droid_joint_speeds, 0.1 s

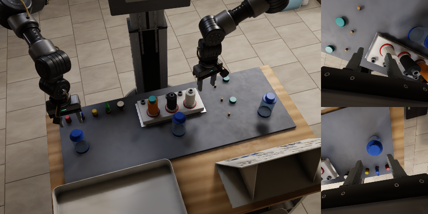R joints 108 37 -126 82 -67 17 -52, 588 -376 209, 0 0 -100, 11 -99 0, 59. L joints 100 23 -116 114 -67 -2 17, 474 175 165, 5 1 -100, 31 -95 0, 52. Torso joints 855. Base. Camera 1305 -131 1200, -59 8 -81, 16 99 -3

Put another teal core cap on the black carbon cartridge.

[0.07, 0.01, 0.01, 0.03, -0.06, 0.03, 0.01, 0.47, -0.02, 0.56, -0.17, 0.09, 0.10, -0.13, -0.31, 0.53, -0.035, 0.000, 0.000, 0.00]
